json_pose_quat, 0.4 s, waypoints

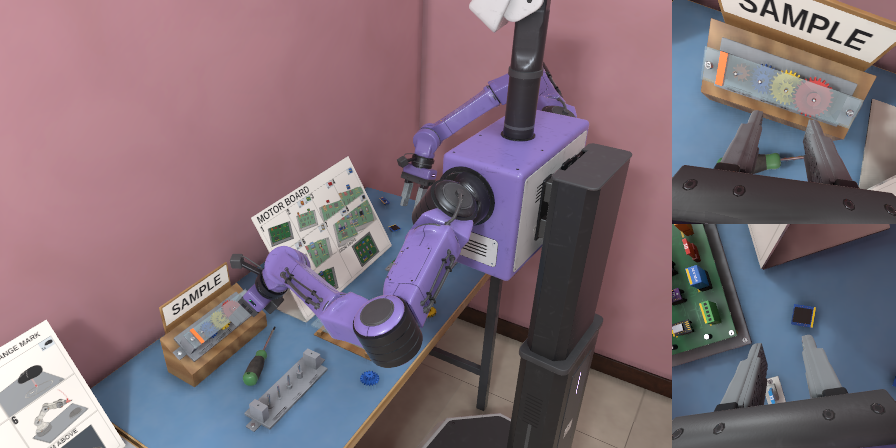R 474 -248 87, 3 37 -93, 100 -3 2, 39. L 448 464 135, 62 16 -77, 25 -97 0, 45. Base. Camera -429 1110 987, 57 -64 -51, -76 -65 -4
{"right": {"position": [0.474, -0.248, 0.087], "rotation": [0.125, -0.702, -0.687, -0.141], "gripper": 0.039}, "left": {"position": [0.448, 0.464, 0.135], "rotation": [0.042, -0.932, -0.118, -0.340], "gripper": 0.045}, "base": [0.000, 0.000, 0.000]}

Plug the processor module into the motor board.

{"right": {"position": [0.521, -0.270, 0.087], "rotation": [0.094, -0.846, -0.485, -0.200]}}
